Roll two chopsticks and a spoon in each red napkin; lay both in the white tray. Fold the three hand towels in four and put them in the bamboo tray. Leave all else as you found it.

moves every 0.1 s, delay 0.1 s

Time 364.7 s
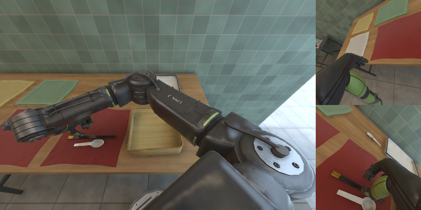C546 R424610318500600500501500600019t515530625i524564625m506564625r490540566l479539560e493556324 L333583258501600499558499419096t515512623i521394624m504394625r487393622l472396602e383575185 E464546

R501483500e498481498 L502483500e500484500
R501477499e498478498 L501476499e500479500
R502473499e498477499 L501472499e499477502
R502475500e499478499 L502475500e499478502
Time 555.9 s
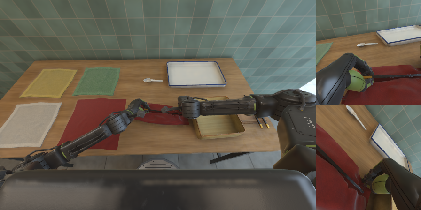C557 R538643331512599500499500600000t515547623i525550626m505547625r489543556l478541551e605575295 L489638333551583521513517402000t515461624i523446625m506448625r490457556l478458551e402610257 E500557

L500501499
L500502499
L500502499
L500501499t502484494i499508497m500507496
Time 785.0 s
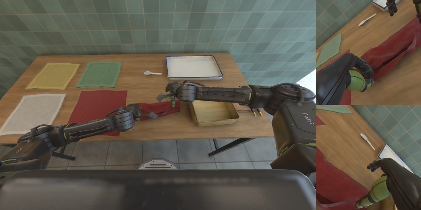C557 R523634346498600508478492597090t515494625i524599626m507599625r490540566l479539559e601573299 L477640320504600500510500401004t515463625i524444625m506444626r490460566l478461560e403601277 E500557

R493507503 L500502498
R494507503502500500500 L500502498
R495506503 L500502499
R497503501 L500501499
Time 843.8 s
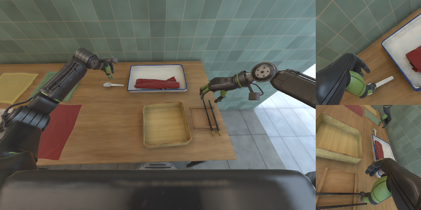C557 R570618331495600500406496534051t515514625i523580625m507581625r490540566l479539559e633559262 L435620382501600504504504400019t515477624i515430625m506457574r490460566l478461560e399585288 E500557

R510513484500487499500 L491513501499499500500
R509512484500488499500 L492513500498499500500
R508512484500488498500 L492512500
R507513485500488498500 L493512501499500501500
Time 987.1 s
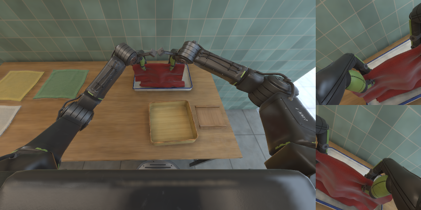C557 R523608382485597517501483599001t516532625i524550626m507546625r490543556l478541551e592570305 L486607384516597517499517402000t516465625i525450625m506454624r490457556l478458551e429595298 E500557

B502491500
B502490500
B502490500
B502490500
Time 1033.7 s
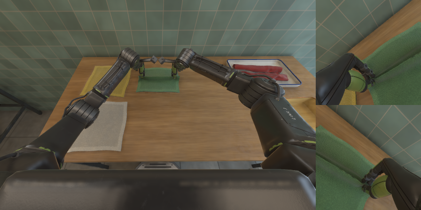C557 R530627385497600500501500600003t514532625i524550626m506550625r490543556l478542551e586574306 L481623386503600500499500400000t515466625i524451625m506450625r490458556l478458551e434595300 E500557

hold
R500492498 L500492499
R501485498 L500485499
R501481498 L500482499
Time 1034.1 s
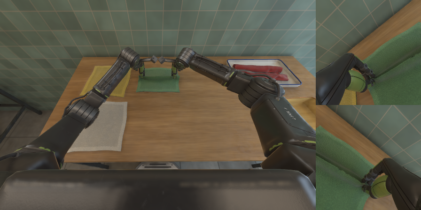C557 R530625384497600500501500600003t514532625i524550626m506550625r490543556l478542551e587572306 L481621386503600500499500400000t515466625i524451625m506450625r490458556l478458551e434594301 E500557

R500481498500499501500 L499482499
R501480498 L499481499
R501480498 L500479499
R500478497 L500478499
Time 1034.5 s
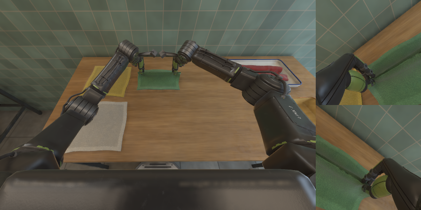C557 R530618384496600500500500600003t514532625i524550626m506550625r490543556l478542551e588570307 L481615386503600500499500400000t516466625i524451625m506450625r490458556l478458551e434591302 E500557

R501476497500501500500e502485503 L500476500
R501475496500502500500e501486503 L500475500500501500500
R502474495500503499500e500490502 L501475499500503500500
R502478494500503500500e500492502 L501478499500503500500
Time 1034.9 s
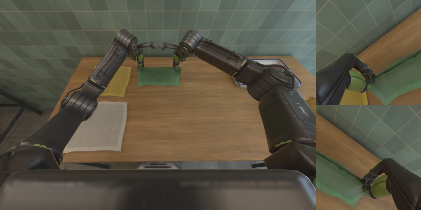C557 R530608383496600500502500600003t514532625i524550626m506550625r490543556l478542551e589565308 L481605386503600500499500400000t516466625i524451625m506450625r490458556l478458551e435587305 E500557

R502481494500503500500e502490501 L501481500500503500500
R504487493500504500500e503493500 L504486501500504499500
R507490492500506500500e504496499 L507490501501506500500
R510492490501507499500e505499498 L510492502501507500500
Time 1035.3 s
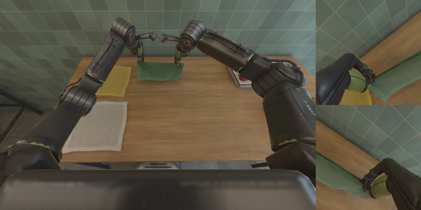C557 R532600381496600501507500600002t514533625i524550626m506550625r490543556l478542551e590561308 L482597387504600500493500400000t516466625i524451625m506450625r490458556l478458551e435583307 E500557

R512492489501508499500 L514493503501508500500
R515494487501509500500 L517493503502509500500
R516494487502510500500 L519494504502510500500
R517495486502510500500 L519495504502510499500
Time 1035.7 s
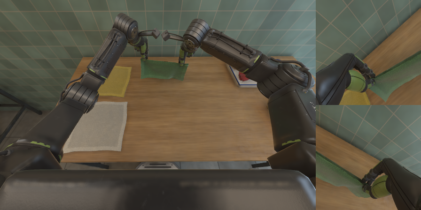C557 R537597377497600502519498598002t514533625i524550626m506550625r490543556l478542551e594561306 L488594388504600501481502402000t516466625i525451625m506450625r490458556l478458551e438581309 E500557

R517496486501510499500 L520496504502510499500
R515497487501510499500 L519497503502510500500
R513497488502510499500 L518499503502510500500
R512498488502509499500 L516499503502509499500
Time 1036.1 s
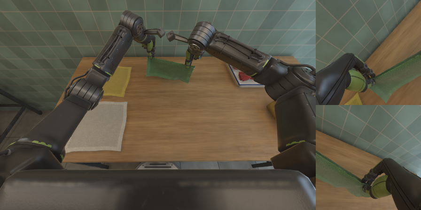C557 R544596371498600505534496594002t513533625i524550626m506550625r490543556l478542551e599561303 L497593390505600503466504406000t517466625i525451625m506450625r490458556l478458551e443578310 E500557

R511499488501508499500t504522493 L516499502502509499500
R511499489501508499500 L515499502502509499500
R510499489501508499500 L515500502502508499500
R509499489501508499500 L515500502502508499500
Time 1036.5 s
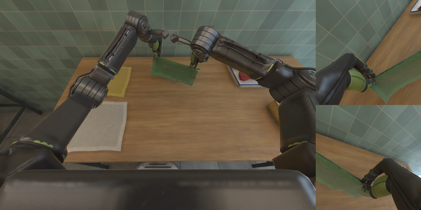C557 R549596367500600508546493588002t513533625i524550626m506551625r490543556l478542551e601562301 L505593391507600504453507412000t517466626i525450625m506450625r490458556l478458551e447576311 E500557

R509500489501508499500e504497498 L514500502502508499500
R508500490501508499500e504498498 L514500502502507499500
R508499490501508499500 L513500502502507499500
R507500490501507499500 L513500502502507499500e507490503
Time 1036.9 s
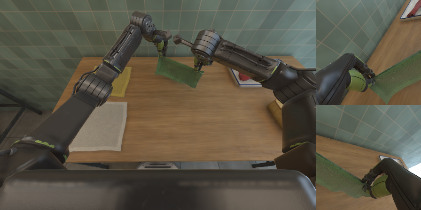C557 R553596363502599510557491582002t512533625i524550626m506551626r490543556l478542551e603561300 L513593392509599506444510418000t518465626i525450626m506451624r490458556l478458551e452574312 E500557

R507500490501507498500 L513500501502507499500e505489503
R506501491501507498500 L512500501502507499500e506489503
R505501491501506499500 L511501501502507499500e508490503
R505501491501506499500 L510501501502506499500e509491503
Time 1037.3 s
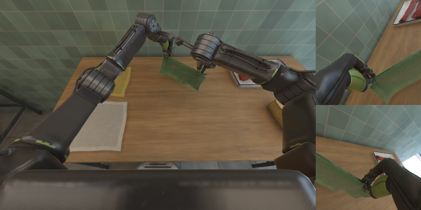C557 R556596359505599512565488575002t512533625i524550626m506551626r490543556l478542551e604562300 L519593393511599507435512425000t518465626i525450626m506451624r490458556l478458551e455570313 E500557

R505500492501505499500e501497500 L509501500501505499500e509492501
R502500495500503499500e500495501 L505500500
L500499500501501500500
hold
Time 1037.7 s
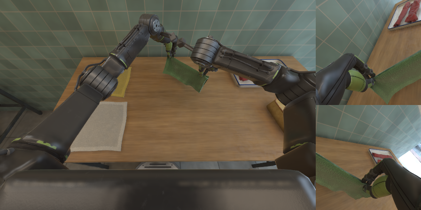C557 R559597357507599513571486570002t512533625i524550626m506551626r490543556l478542551e604562299 L524594393513599507430514430000t518465625i525450626m506451624r490458556l478458551e457568313 E500557

hold
hold
hold
hold
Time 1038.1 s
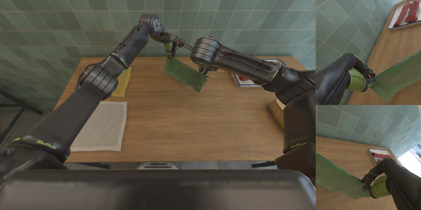C557 R559597357507599512571486570002t512533625i524550626m506551626r490543556l478542551e604561299 L524594393513599507430514430000t518465625i525450626m506451624r490458556l478458551e458568313 E500557

hold
hold
hold
hold
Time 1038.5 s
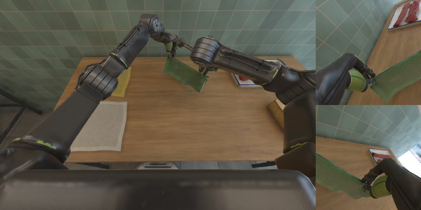C557 R559597357507599512571486570002t512533625i524550626m506551626r490543556l478542551e604561299 L524594393513599507430514430000t518465625i525450626m506451624r490458556l478458551e458568313 E500557

hold
hold
hold
hold
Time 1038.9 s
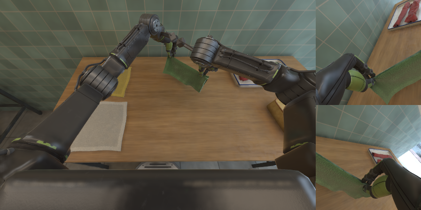C557 R559597357507599512571486570002t512533625i524550626m506551626r490543556l478542551e604561299 L524594393513599507430514430000t518465625i525450626m506451624r490458556l478458551e458568313 E500557

hold
hold
hold
R499501498 L497501500
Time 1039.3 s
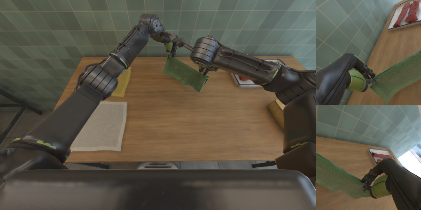C557 R559597357507599512571486570002t512533625i524550626m506551626r490543556l478542551e604561299 L524594393513599507430514430000t518465625i525450626m506451624r490458556l478458551e458568313 E500557

R499503498 L497503500
R499505499 L497505499
R499505499 L497506499
R498505499 L496505500e498498501
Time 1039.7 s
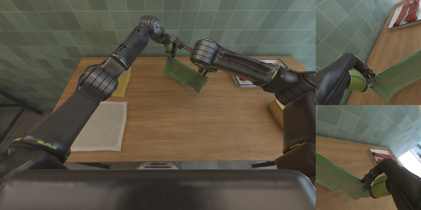C557 R559599357507599512571486570002t512533625i524550626m506551626r490543556l478542551e604562299 L524595393513599507430514430000t518465625i525450626m506451624r490458556l478458551e457568313 E500557

R498505498 L496505500e497497501
R498505498 L496505499
R498505498 L497505499
R498505498 L497505499
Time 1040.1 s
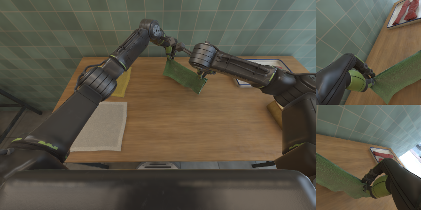C557 R558601357507599512571486570002t512533625i524550626m506551626r490543556l478542551e604563299 L524598393513599507430514430000t518465625i525450626m506451624r490458556l478458551e456569313 E500557

R498505498 L496505499
R498505499 L496505499
R498505499 L496505499e497499501
R497504498 L496506498e496499501
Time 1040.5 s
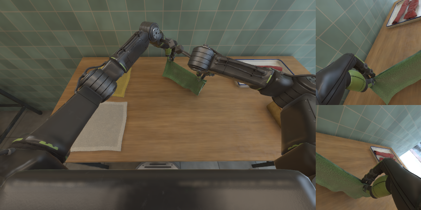C557 R558604356507599512571486569002t512533625i524550626m506551626r490543556l478542551e604565299 L524600393513599507430514430000t518465625i525450626m506451624r490458556l478458551e456570313 E500557

R496504498500499499500 L495505498e496501500
R496504497 L495504498e497501500
R496504497 L495505497e496502500
R496503496 L495503496501500500500
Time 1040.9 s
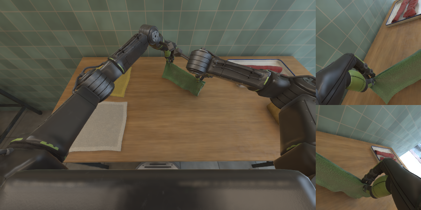C557 R557606356508599512570486570002t512533625i524550626m506551626r490543556l478542551e603566299 L523603393512599507430514430000t518465625i525450626m506451624r490458556l478458551e453571313 E500557

R495503495500500499500 L494502496
R494502495 L494502496501500499500
R494501495 L493502496
R495501495501499499500 L494502495
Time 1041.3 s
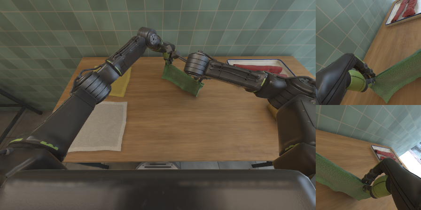C557 R556607355509599513570485569002t512533625i524550626m506551626r490543556l478542551e602567300 L521604391513599508430515430000t518465625i525450626m506451624r490458556l478458551e450573313 E500557

R495502495 L494502495501500500500
R495502495 L494502495501500499500
R494501495 L494501495501500499500
R494500494501500499500 L494501495
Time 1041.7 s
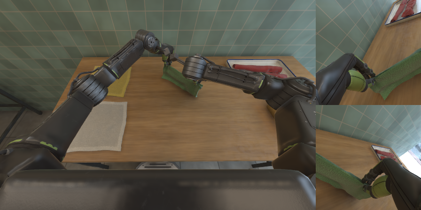C557 R554608353509599514570484570002t512533625i524550626m506551626r490543556l478542551e602568300 L519605390514599509430517431000t518465625i525450626m506451624r490458556l478458551e447575312 E500557

R495500494 L494501495
R495501495 L494501495501500499500
R495501495500500499500 L494501495
R495501495501500499500e497497503 L494502495501500499500
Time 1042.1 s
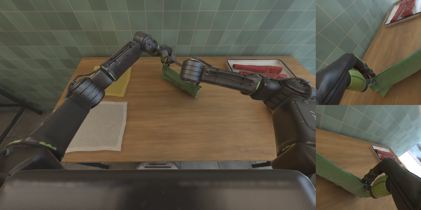C557 R552609351510598515570482569002t512533625i524550626m506551626r490543556l478542551e600569301 L517606388515598510430518431000t518465625i525450626m506451624r490458556l478458551e442578311 E500557

R496501495501499499500e497495503 L494502495
R496501495e498497502 L494502496501500499500
R496501495501500499500e496497503 L495501496
R496501495e496497503 L495502495
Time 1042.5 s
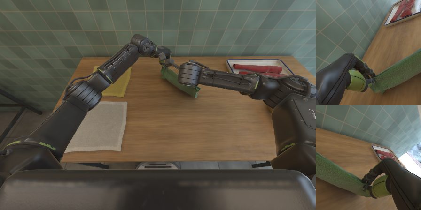C557 R551610350511598516569481570002t512533625i524550626m506551626r490543556l478542551e600568301 L516607386516598512430520431000t518465625i525450626m506451624r490458556l478458551e440580310 E500557

R496501495501500499500e495498503 L494502495501499499500
R495500495501500499500 L494502495
R495501495501500499500 L495502495501500499500
R496501495501500499500 L495502495501500499500
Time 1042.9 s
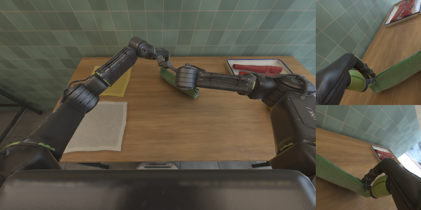C557 R549611348513598517569479569002t512534625i524550626m506551626r490543556l478542551e598567303 L514608385517598513431521431000t518465625i525450626m506451624r490458556l478458551e437582308 E500557

R496501495501500499500 L495502496501500499500
R496501495501500499500 L495501496501500499500
R496501495501500499500 L495501495501500499500
R496501495501500499500m500490495 L495502495501500499500
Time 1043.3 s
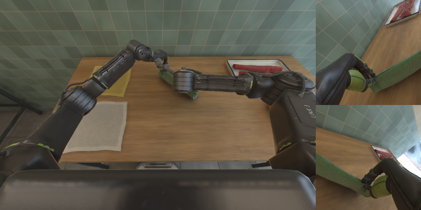C557 R547612346514597519569477569002t512534625i524550626m506552626r490543556l478542551e596565304 L513609383519597514431523431000t518465625i525450626m506451624r490458556l478458551e434584307 E500557

R496501495501500499500 L495502495502500499500
R496501495501500499500 L496501496e497507495
R496501495501500499500 L496501496501500499500
R496502495501500499500i497489496 L496501495
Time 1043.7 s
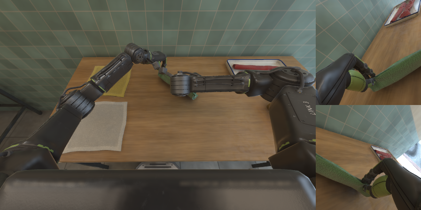C557 R546613345515597520569475568002t512534625i524550626m507552626r490543556l478542551e595562306 L511610382520597516432526432000t518465625i525450626m506451624r490458556l478458551e432586305 E500557

R496501496501500499500 L495501495501500499500
R497501496501500499500t504522493 L495502495
R496502495501500498500 L496502495501500499500
R496501495 L496501496502500499500
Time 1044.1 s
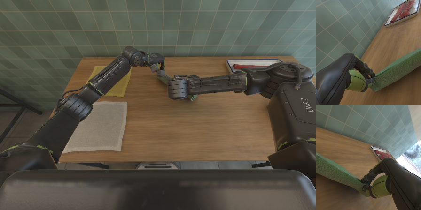C557 R544614343517596521568473568002t513533625i525548625m508552626r490543556l478542551e592560307 L509611380522596517432527432000t518465625i525450626m506451624r490458556l478458551e429589303 E500557

R496501495501500499500m498489494 L496502496502500499500
R496502495502500499500 L496502495
R496502495t504523492 L496501495501500499500
R497502495501500499500 L496501496501500498500
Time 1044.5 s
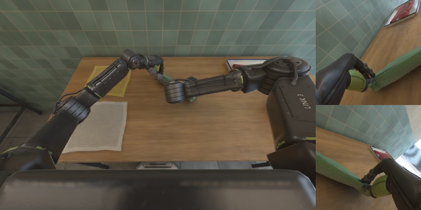C557 R543615342519595523568470567001t513534625i525548625m508552626r490543556l478542551e589557309 L508612378523595519432530433000t518465625i525450626m506451624r490458556l478458551e427591301 E500557

R497502496501499498500 L496502496
R496501496 L496502495501501499500
R497502495501500499500 L497502495502501499500
R497502495502500499500 L497502495502500499500
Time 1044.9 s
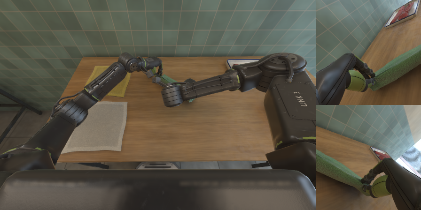C557 R541616340520595524567468567001t513534625i525548625m508552626r490543556l478542551e586555311 L506614377525595520433532433000t518465625i525450626m506451624r490458556l478458551e425592299 E500557

R496502495502500498500 L496502495502500499500
R496502496 L496502496
R496502496501500499500 L496502496501500499500
R497502495501500499500 L497503496501500498500
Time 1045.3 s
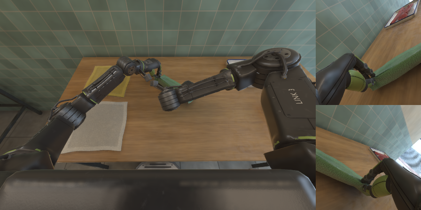C557 R540618339522594526566466566001t513534625i525548625m508552626r490543556l478542551e582553312 L505615376527594522433535434000t518465625i525450626m506451624r490458556l478458551e422594297 E500557

R497502496502500499500 L497503496502500498500
R497502496502500498500 L497502495
R497502496 L497502495501500499500
R497502496501500499500 L496502496502500499500
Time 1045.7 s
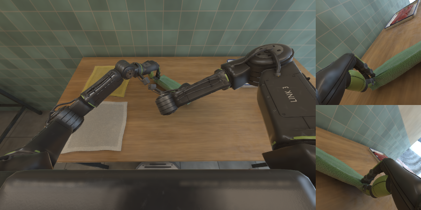C557 R538619337524593529566462566001t513534625i525548625m508552626r490543556l478542551e576551314 L503617374529593524434538435000t518465625i525450626m506451624r490458556l478458551e420596294 E500557

R497503495502500499500 L496502496502500499500
R497503495502500498500 L497502495501500499500
R496502495 L497502495501500498500
R496502496501500499500 L497502496502500498500
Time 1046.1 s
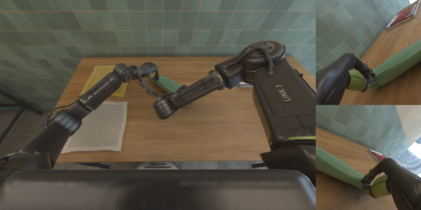C557 R537621336526592530565460565001t513534625i525548625m508552626r490543556l478542551e572550315 L502618373531592526435540436000t518465625i525450626m506451624r490458556l478458551e418598292 E500557

R497502496502500499500 L497503496
R498502496502500498500 L497503496501500499500
R497502496 L497502496502500498500
R497503495501500499500 L497502495
